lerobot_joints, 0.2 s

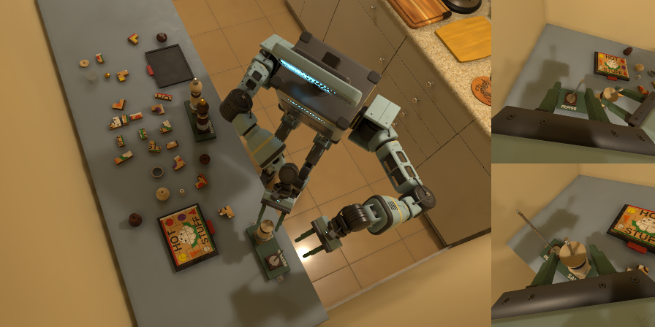R joints 134 -4 -107 82 -123 64 87, 611 131 171, 75 18 -63, 24 -97 1, 61. L joints 120 58 -74 98 -94 59 11, 639 273 265, 66 -39 -64, -51 -86 0, 46. Torso joints 408. Base. Camera 1072 183 1514, -41 -17 -90, -57 81 10
{"right_j1.pos": 133.8, "right_j2.pos": -4.0, "right_j3.pos": -106.6, "right_j4.pos": 82.3, "right_j5.pos": -122.9, "right_j6.pos": 63.6, "right_j7.pos": 86.7, "right_grip.pos": 55, "left_j1.pos": 119.9, "left_j2.pos": 58.4, "left_j3.pos": -74.1, "left_j4.pos": 98.0, "left_j5.pos": -94.4, "left_j6.pos": 59.1, "left_j7.pos": 11.1, "left_grip.pos": 42, "t1.pos": 408.2, "forward.pos": 0.0, "left.pos": 0.0, "turn_left.pos": 0.0}

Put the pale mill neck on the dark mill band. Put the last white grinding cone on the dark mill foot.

{"right_j1.pos": 136.6, "right_j2.pos": -0.7, "right_j3.pos": -105.0, "right_j4.pos": 90.9, "right_j5.pos": -122.7, "right_j6.pos": 67.3, "right_j7.pos": 90.0, "right_grip.pos": 63, "left_j1.pos": 119.9, "left_j2.pos": 58.4, "left_j3.pos": -74.1, "left_j4.pos": 98.1, "left_j5.pos": -94.5, "left_j6.pos": 59.1, "left_j7.pos": 11.1, "left_grip.pos": 42, "t1.pos": 408.3, "forward.pos": 0.1, "left.pos": 0.0, "turn_left.pos": 0.0}
